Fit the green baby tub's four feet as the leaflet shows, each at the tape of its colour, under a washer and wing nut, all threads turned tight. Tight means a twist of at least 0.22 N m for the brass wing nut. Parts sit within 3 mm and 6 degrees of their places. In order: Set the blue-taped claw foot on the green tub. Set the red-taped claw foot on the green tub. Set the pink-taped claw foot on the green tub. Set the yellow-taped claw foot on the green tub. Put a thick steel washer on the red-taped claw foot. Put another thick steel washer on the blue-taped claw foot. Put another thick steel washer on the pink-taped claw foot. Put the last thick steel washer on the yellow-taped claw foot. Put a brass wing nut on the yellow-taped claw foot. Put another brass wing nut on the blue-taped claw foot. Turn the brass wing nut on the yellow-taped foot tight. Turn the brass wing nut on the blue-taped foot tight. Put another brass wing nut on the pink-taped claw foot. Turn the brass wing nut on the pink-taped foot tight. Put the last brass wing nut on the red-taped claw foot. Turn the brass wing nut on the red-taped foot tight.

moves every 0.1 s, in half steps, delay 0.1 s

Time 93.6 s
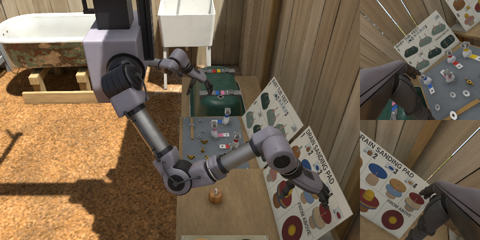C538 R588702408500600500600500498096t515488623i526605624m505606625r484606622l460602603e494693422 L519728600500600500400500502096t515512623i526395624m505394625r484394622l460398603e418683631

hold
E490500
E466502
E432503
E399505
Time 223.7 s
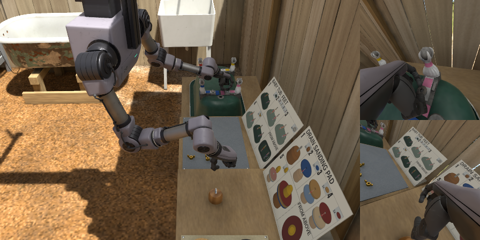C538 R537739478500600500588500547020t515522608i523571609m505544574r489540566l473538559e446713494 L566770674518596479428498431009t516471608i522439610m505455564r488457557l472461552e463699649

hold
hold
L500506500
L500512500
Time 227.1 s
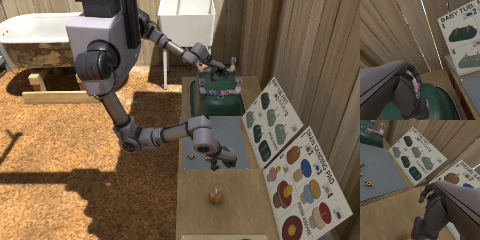C538 R537739478500600500588500547020t515522608i523571609m505544574r489540566l473538559e446713494 L549740649508599485403504475020t516478608i523429610m505457574r489460566l473462560e448670676

L439498407511556502500
L439500409511554502500
L439500405511554502500
L441500408511552502500
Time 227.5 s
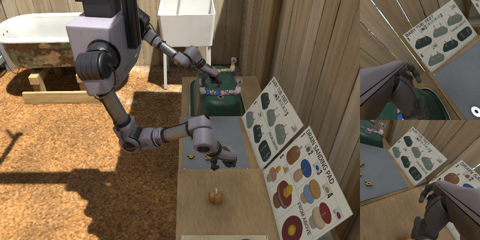C538 R537739478500600500588500547020t515522608i523571609m505544574r489540566l473538559e446713494 L536739630503600492401504513020t516478608i523429610m505457574r489460566l473462560e442671675

L447498413511550502500
L451498423509546502500
L465498442507534503500
L475500462504522501500
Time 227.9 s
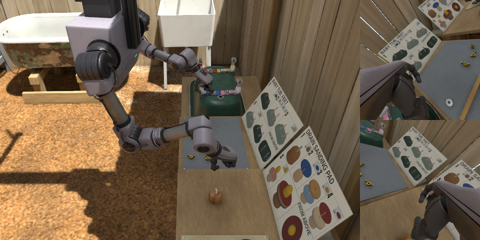C538 R537739477500600500588500547020t515522608i523571609m505544574r489540566l473538559e446713494 L525739613500600499411501545020t516478608i523429610m505457574r489460566l473462560e433684665

L490500482502512502500
hold
L502500500
hold
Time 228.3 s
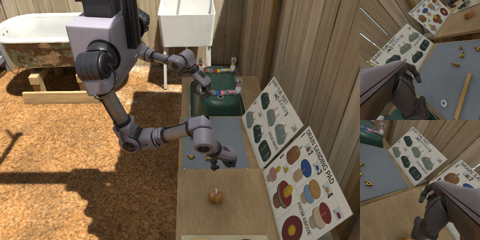C538 R537739478500600500588500547020t515522608i523571609m505544574r489540566l473538559e446713494 L523739610500600501415499552020t516478608i523429610m505457574r489460566l473462560e430689659

hold
L500514502t500501500i500499500
L500532502
L500554502
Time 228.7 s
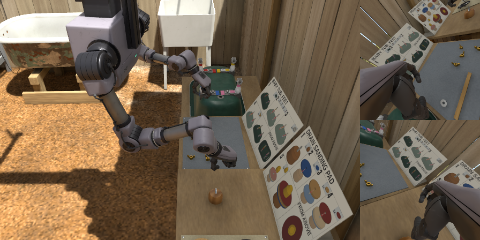C538 R537739478500600500588500547020t515522608i523571609m505544574r489540566l473538559e446713494 L523741610500600501415499552020t516478608i523429610m505457574r489460566l473462560e430690659

L503568503
L504582507
L504586507
L501582506
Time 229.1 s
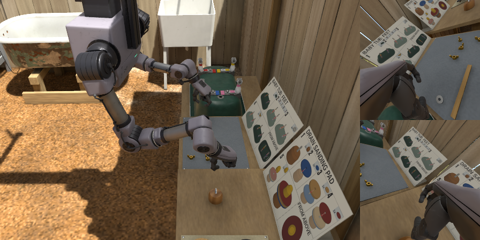C538 R537739478500600500588500547020t515522608i523571609m505544574r489540566l473538559e446713494 L524756611499600500415499552021t516478608i523428610m505457574r489460566l473462560e427698648

L503570503
L503552503
L500534502
L500516502
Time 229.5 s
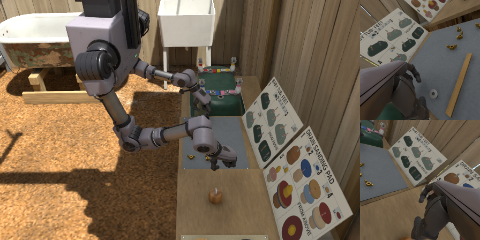C538 R537739477500600500588500547020t515522608i523571609m505544574r489540566l473538559e446713494 L524769612499600500415499552021t516478608i523428610m505457574r489460566l473462560e427703640

hold
L500500500
hold
hold
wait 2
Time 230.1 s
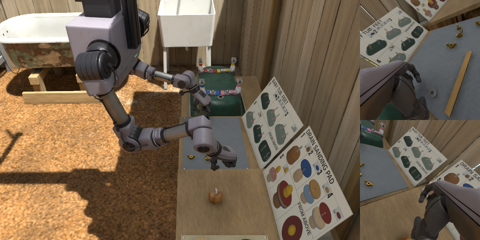C538 R537739478500600500588500547020t515522608i523571609m505544574r489540566l473538559e446713494 L524770612500600500415499552021t516478608i523428610m505457574r489460566l473462560e427704639

hold
L497514495
L494530489
L493542487
L496546491
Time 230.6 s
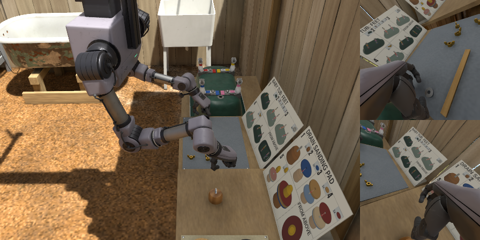C538 R537739478500600500588500547020t515522608i523571609m505544574r489540566l473538559e446713494 L523774610499600500415499552021t516478608i523428610m505457574r489460566l473462560e426705636

L497540495
L498530498
L500514500
hold
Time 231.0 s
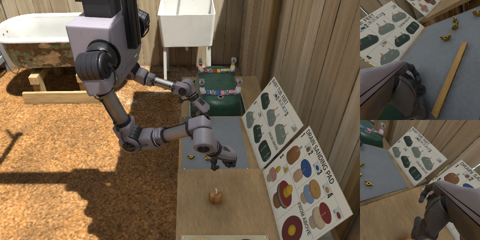C538 R537739477500600500588500547020t515522608i523571609m505544574r489540566l473538559e446713494 L523782609500600500415500552021t516478608i523429609m505457574r489460566l473462560e427707631

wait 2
Lt500496500i500503500
Lt500495500i500505500
hold
L498502500i500504500
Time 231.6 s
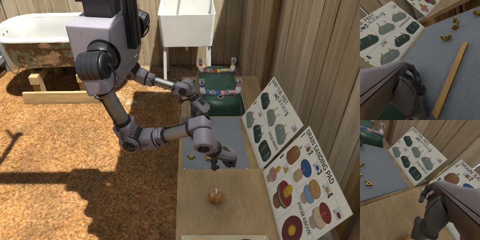C538 R537739478500600500588500547020t515522608i523571609m505544574r489540566l473538559e446713494 L523782609500600500415500552017t516476608i523431609m505457574r489460566l473462560e427708631

Li500504500
Li500504500
Lt500498501i500504501
Lt500497501i500504501
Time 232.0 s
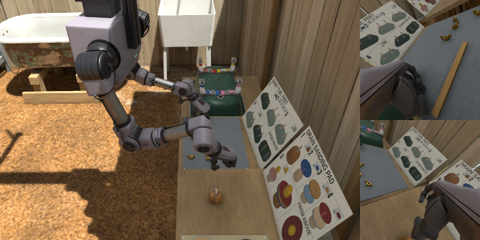C538 R537739478500600500588500547020t515522608i523571609m505544574r489540566l473538559e446713494 L523782610500600500415499552012t516473608i522436609m505457574r489460566l473462560e427708631

Lt500496500i500504500
Lt500500499i500501500
Lt500497498i500502498m500500498r500500498l500500498
Li500503498m500500497r500500497
Lt500495499i500504499m500500497l500500497
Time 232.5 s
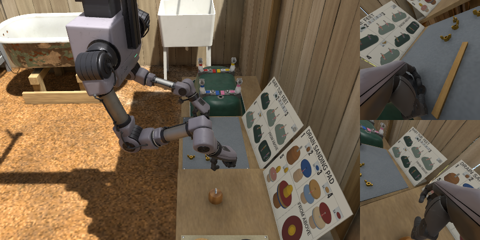C538 R537739478500600500588500547020t515522608i523571609m505544574r489540566l473538559e446713494 L523782609500600500415500552010t516473608i522439609m505457574r489460566l473462559e427708631

Lm500500497r500500497
Lm500500497r500500497l500500498
Lm500500497l500500498
Lm500500497r500500497l500500498
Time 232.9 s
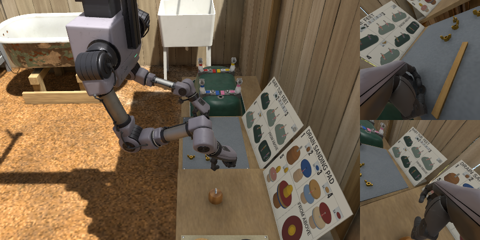C538 R537739478500600500588500547020t515522608i523571609m505544574r489540566l473538559e446713494 L523782609500600500415500552009t515472608i522439609m505457570r489460562l473462556e427708631

L498498500
L498490500t501496499i500504498m500500497r500499498l500499498
L500474500
L502456500
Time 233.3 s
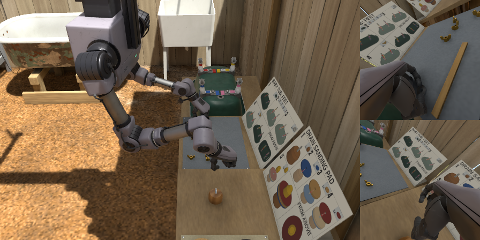C538 R537739478500600500588500547020t515522608i523571609m505544574r489540566l473538559e446713494 L523781609500600500415499552009t515472608i522439610m505457567r488459559l473462554e427707631

L503436503500498500500t501495498i500505498m500499499r500499499l500499499
L506418509500494500500
L518418527500488500500
L535434548500476500500
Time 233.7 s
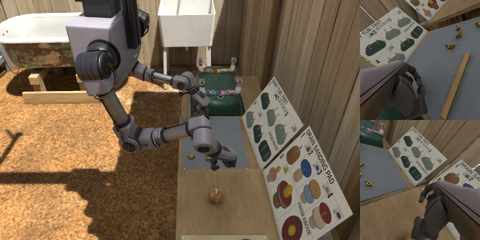C538 R537739477500600500588500547020t515522608i523571609m505544574r489540566l473538559e446713494 L523768610500600501414499550009t516472608i522439609m505456565r488458558l473461553e425704637

L546452564498468500500
L552464571500464498500
L550472571500464500500
L550476569500462500500
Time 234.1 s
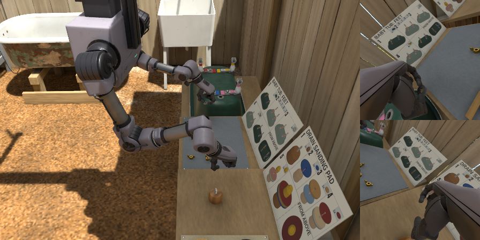C538 R537739478500600500588500547020t515522608i523571609m505544574r489540566l473538559e446713494 L532757622500600500405500532009t516472608i522439610m505456565r488458557l472461552e431697651

L552474573502462500500
L551474573502462500500
L550474571502462498500
L550474571502464498500
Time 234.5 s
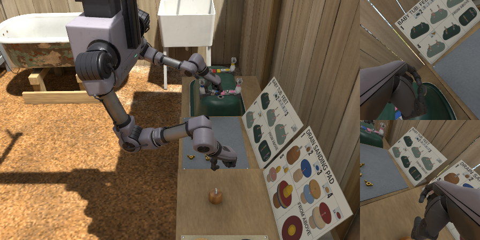C538 R537739478500600500588500547020t515522608i523571609m505544574r489540566l473538559e446713494 L543752637499600500400499505009t516472608i522439610m505456565r488458557l472461552e440691659

L550474571500464500500
L550474571500464500500
L550474571502462500500
L550474571502462500500
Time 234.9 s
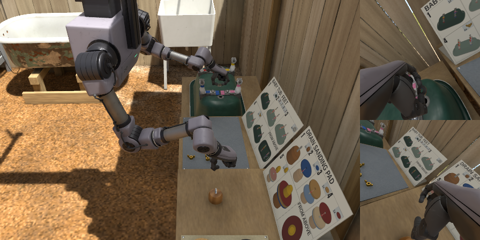C538 R537739478500600500588500547020t515522608i523571609m505544574r489540566l473538559e446713494 L553746652500600499402500479009t516472608i522439610m505456565r488458557l472461552e449687664

L547474566502466500500
L544476562502468500500
L535482550502474500500
L524488534500482500500
